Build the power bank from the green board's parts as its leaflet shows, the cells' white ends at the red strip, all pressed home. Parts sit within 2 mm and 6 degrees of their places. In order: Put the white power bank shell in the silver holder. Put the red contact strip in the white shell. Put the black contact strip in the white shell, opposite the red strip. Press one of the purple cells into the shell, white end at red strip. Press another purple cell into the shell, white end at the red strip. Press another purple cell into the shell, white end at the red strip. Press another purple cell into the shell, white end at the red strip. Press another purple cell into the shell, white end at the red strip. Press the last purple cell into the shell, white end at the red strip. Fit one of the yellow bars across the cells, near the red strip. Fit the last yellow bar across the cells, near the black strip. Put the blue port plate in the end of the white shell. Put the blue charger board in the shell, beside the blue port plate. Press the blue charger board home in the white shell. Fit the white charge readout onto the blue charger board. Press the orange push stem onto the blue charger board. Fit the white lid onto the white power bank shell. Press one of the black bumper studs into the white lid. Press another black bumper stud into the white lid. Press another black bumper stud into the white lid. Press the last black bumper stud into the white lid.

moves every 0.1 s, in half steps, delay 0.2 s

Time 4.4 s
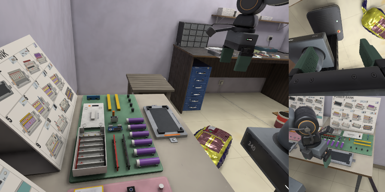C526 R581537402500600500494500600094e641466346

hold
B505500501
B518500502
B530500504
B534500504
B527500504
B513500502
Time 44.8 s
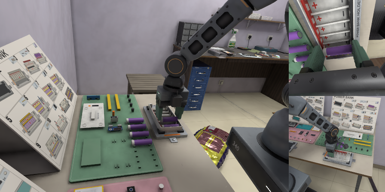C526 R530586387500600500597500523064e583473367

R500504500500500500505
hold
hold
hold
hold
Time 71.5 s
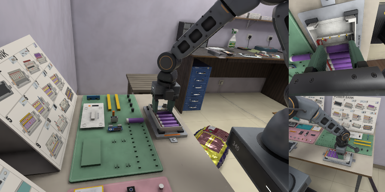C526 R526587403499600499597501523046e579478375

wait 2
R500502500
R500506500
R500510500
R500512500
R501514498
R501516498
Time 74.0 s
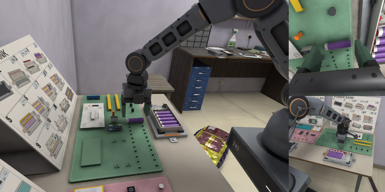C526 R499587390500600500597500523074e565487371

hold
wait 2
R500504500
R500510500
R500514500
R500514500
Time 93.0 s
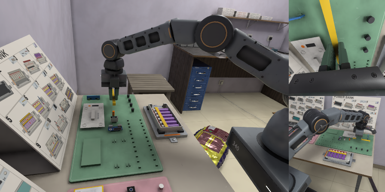C526 R480582412499600500597500522011e554504381

R597484457
R595490459
R595494459
R595498459
R594502458
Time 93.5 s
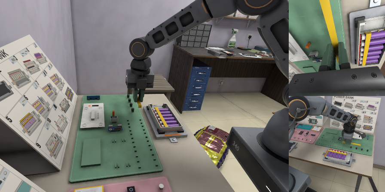C526 R507578401499600500597501522011e572481374

R591508461
R586514464
R568518470
R549522478
R524520489
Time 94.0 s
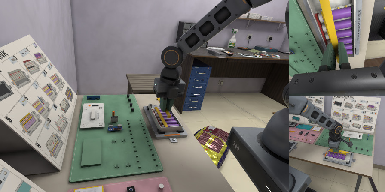C526 R530581390499600500597500522011e586472367

R507514498
R500508500
hold
hold
hold
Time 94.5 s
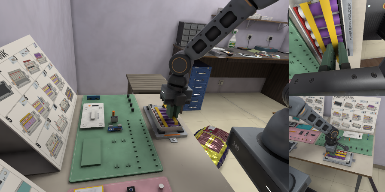C526 R533584389500600500597500522011e586472367

hold
R500504500
R500510500
R501514498499498502500
R501516498
R500516500500500500500
R500514500
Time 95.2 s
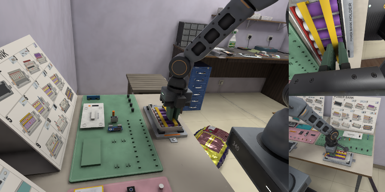C526 R534587389499600500597501523011e585473368

R500512500
R500516500
hold
hold
R501508498
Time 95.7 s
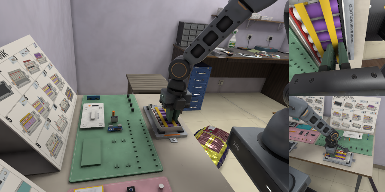C526 R533588389499600500597501523011e583473369

R501500498500500500510
R501500498500500500508
hold
hold
hold
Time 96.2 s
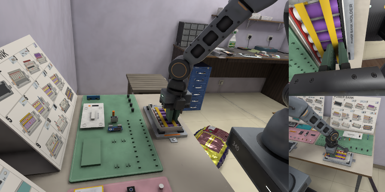C526 R533588389500600500597500523014e584473368

R500500500
R499498502
R496488502
R488476506500498500497
R469470516503490500500
R447472527506482502500
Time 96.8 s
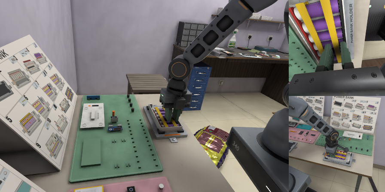C526 R532585389500600500597500523016e585473368

R428478534507472503500
R419482540512462504500
R415488544513454506500
R413490543514450509500
R413492543514450511500
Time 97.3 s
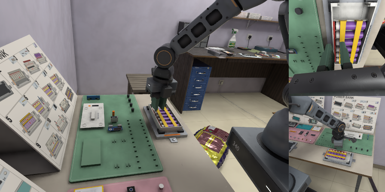C526 R515580398496600507588500547016e577477371

R413496540513450513500
R412498542511448514500
R411498543509450515500
R412498542509450515500
R412502539507450516500
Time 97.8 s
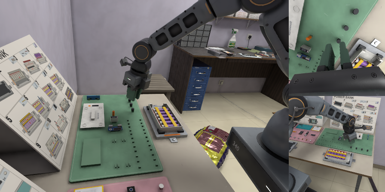C526 R491578410480597513555500583016e567487376

R412504539506450518500
R412506539505450519500
R412510539503450518500
R414514536500450518500
R429518530499456517500
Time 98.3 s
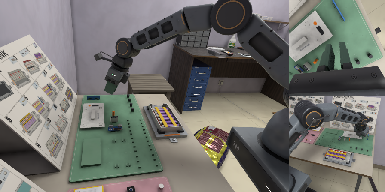C526 R467579420462592504510500599016e556505385

R450520521499466514500
R473518511498478509500
R489516504499490504500
hold
hold
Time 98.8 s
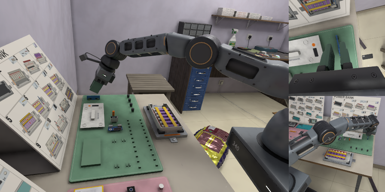C526 R453583426453588489478500598016e550527392

R500500500
hold
hold
R502506501
R502514501
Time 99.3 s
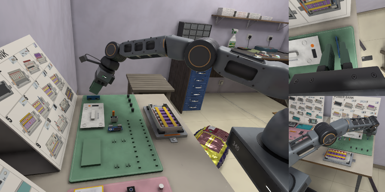C526 R453584426453587489478500598016e550527392

R503522500
R503526500
R500520500
R499510502
R500504500
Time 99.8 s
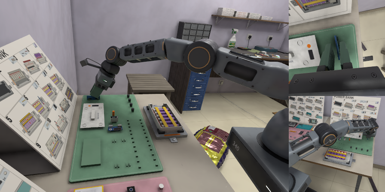C526 R453589426453587489478500598016e549529392

hold
hold
R500500500502498501484
hold
R500500500500500500500
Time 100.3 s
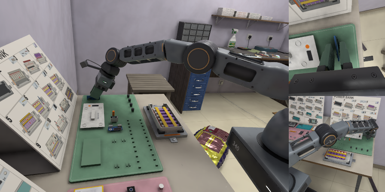C526 R453590426452587489477500597016e549529392

hold
R500500500
hold
hold
hold
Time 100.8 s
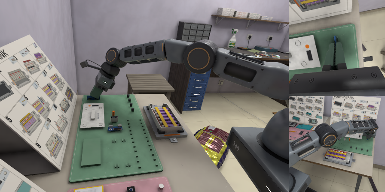C526 R453590426452587489477500597001e549529392

R500486500
R503472500
R521460496
R543454494
R566458492
R581470489
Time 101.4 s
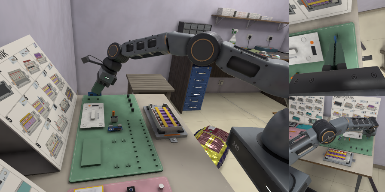C526 R459581425452587489477499597001e553516391

R588478487
R589484485
R590490488
R590494488
R591496486
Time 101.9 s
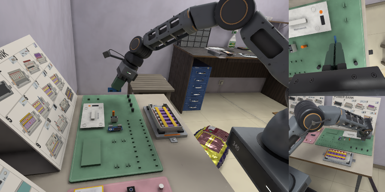C526 R484576422452587490477499597001e567492387

R591498486
R590502488
R590504488
R590508488
R585514487
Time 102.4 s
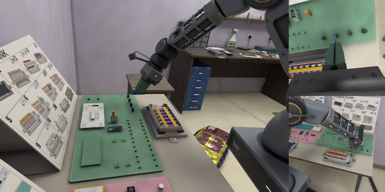C526 R507576418452587489477499597001e582479383

R570520490
R552524493
R527522496
R507514498498500499500
R500508500
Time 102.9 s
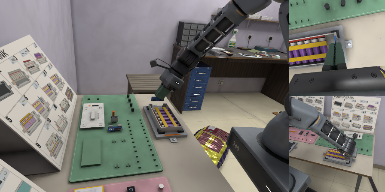C526 R523581416452587489477499597001e589475382

hold
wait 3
R500502500
R500508500
R499512502
R499510502
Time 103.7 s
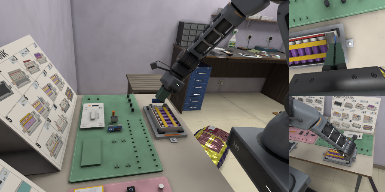C526 R523582416452587489477500597001e588476383

R500510500
R500510500
R500512500
R500512500
R500510500
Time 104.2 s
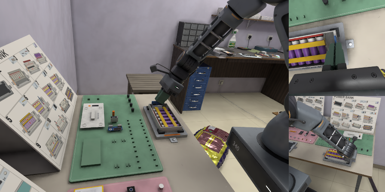C526 R523585416452587489477500597001e586477385

R500510500
R500508500
R500506500
hold
hold
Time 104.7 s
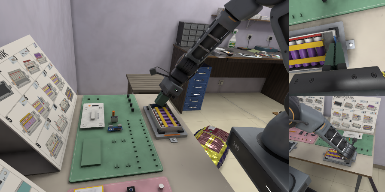C526 R523588416452587489477500597001e585478386

R500504500500500500512
hold
hold
hold
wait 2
R500494500
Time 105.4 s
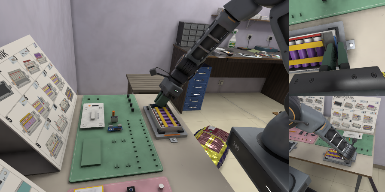C526 R523589416452587489477500597013e585479386

R500482500
R495470496501502498500
R487460487502512491500
R478458477503522484540
R468472469502530481500
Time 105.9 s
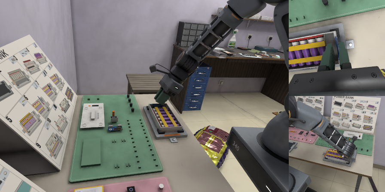C526 R522583415454589491481500598013e587476382

R465486464501534477500
R463492463497536475500
R465494461497542472500
R465498461496546471500
R461498456491552467500
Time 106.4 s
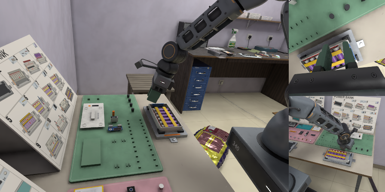C526 R512578404478597504518500598041e582475373

R456500449488556464500
R453502444482558465500
R453504441478558467500
R453506441474558469500
R451508440470558473500
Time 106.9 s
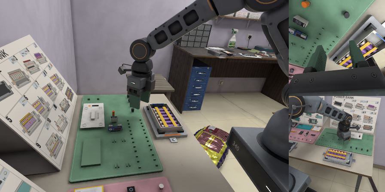C526 R499578389510599491566500575053e566486371

R450510441468558476500
R450514441467558481500
R456522449467552486500
R465526461474542491500
R478522480483528496500
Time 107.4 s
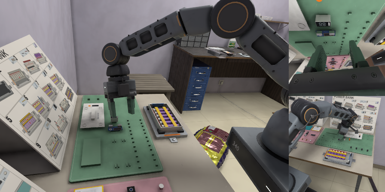C526 R487581374516589458593500536053e553502374

R492516494490514500500
R500508500
hold
hold
hold
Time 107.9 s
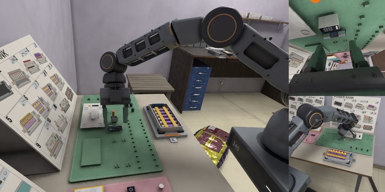C526 R485585372512585449597500523053e551505375

hold
R500504500
R500508500
R502512501
R502514501
R500512500
R500506500
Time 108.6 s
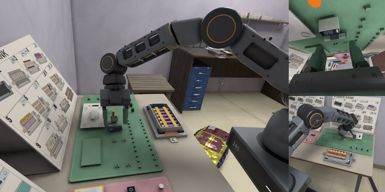C526 R485587372512585449597500523053e551506375

R500502500
R500500500500500500460
R500500500500500500460
R500500500500500500460
hold
hold
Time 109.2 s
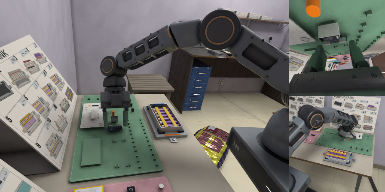C526 R485588372512585449597500523053e551507376

R500500500500500500460
R500500500500500500490
R500500500500500500490
R500500500500500500490
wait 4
R500486500
R503472503
R516462515
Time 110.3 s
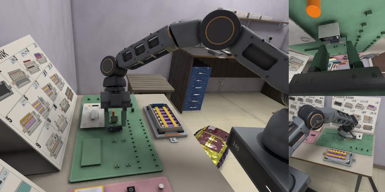C526 R485588372512585449597500523042e551506375

R533458532
R551462549
R564472560
R569482567
R571490568
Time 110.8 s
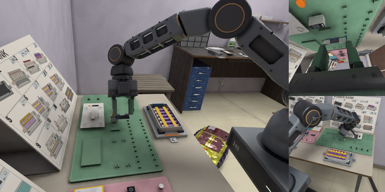C526 R494578380511585449597501523042e559496379

R571496568
R571500568
R571506568
R568512566
R555518553
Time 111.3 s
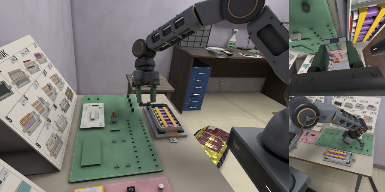C526 R515577401511585449597501523042e569490387

R538522536
R520522519
R506516505
R500508500
hold
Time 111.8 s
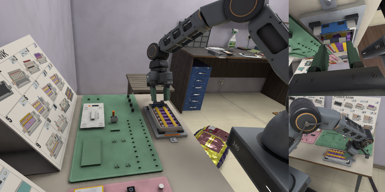C526 R525582410512585449597500523042e572490392

hold
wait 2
R500506500499500502500
R500514500
R500520500497500500500
R500522500
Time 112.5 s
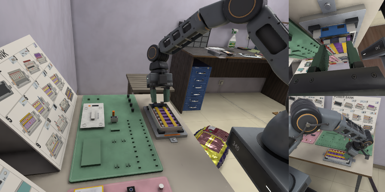C526 R525583410511585448597501523042e572491392

R500516500
R500508500502500501510
R500504500500500500506
hold
hold
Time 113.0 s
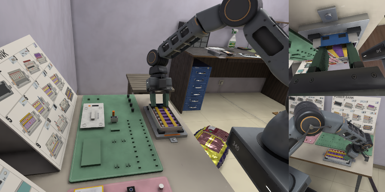C526 R524587410511585448597501523044e570493394

hold
hold
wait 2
R500496500
R502494501502498501460
R502492501504488501460
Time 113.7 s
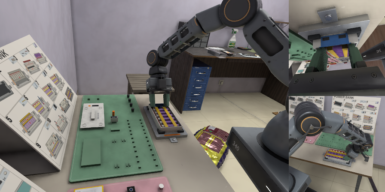C526 R524587410511584447597501523048e570493394

R502492501509476502460
R503494503513460506500
R503494505516448508460
R502494507520440511466
R501494506520436514500
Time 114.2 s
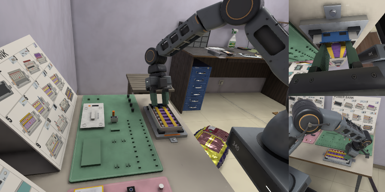C526 R525585410520589458589502545030e570491390

R501492506519434518500
R501492506515434520500
R499496504512434520500
R496500505511434522500
R496504505508432525500
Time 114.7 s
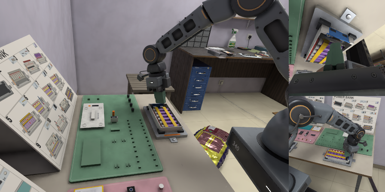C526 R525583412521597488545501589000e573484382

R496506502504434524500
R497508500501444521500
R497508500499456517500
R499506502500472510500
R500508500501486506500
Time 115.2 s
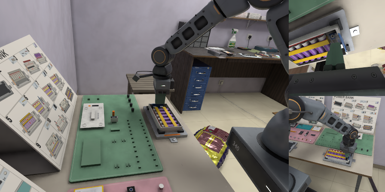C526 R524585413503600500487500599000e578480379

R500512497
R500512500
R500514500
R500514500
R500514500
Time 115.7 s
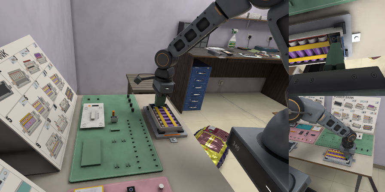C526 R524588413499600500478499597000e577481380

R498512499
R500512497
R500516497
hold
hold
